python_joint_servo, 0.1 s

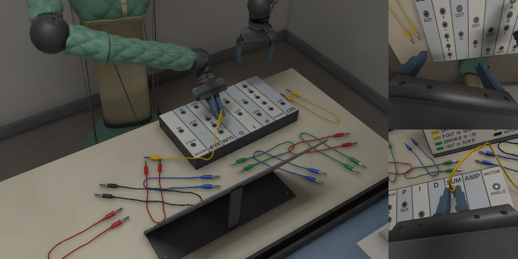R joints 87 -2 -112 96 -144 68 -82, 710 327 937, 65 24 -72, 35 -94 0, 12. L joints 130 86 -137 127 87 -82 40, 549 497 1053, 0 0 -100, 0 -100 0, 110. Torso joints 770. Camera 1775 9 1938, -70 15 -70, 21 98 0
right.servo_j([1.523, -0.029, -1.959, 1.684, -2.513, 1.178, -1.423])
right.gripper.move(0.012)
left.servo_j([2.260, 1.496, -2.400, 2.215, 1.516, -1.429, 0.703])
left.gripper.move(0.110)
torso.move(0.770)

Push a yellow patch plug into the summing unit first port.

right.servo_j([1.507, -0.035, -1.970, 1.672, -2.528, 1.173, -1.415])
right.gripper.move(0.000)
left.servo_j([2.260, 1.497, -2.400, 2.214, 1.516, -1.428, 0.701])
